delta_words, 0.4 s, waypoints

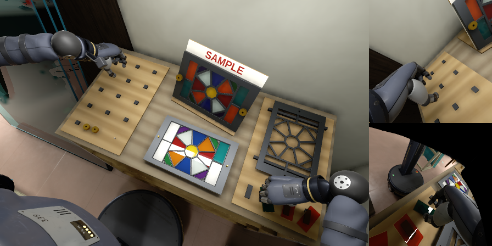R 248 663 43, 0 100 0, -100 0 3, 15, tips 15 26 124, 15 68 125, 6 44 74, -10 40 66, -21 39 60. L -268 595 505, 0 100 0, -57 0 -82, 25, tips 15 -19 124, 15 -75 126, 6 -43 74, -10 -40 66, -21 -39 59. Base. Camera 708, -2 91 42, 100 3 0

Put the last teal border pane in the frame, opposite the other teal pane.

R left 1 down 10 away 1 open 9t501494500i500506500m500499500r499499500l500500500 L right 0t500500500i500500500m500500500r500499500l500500500 B500500500
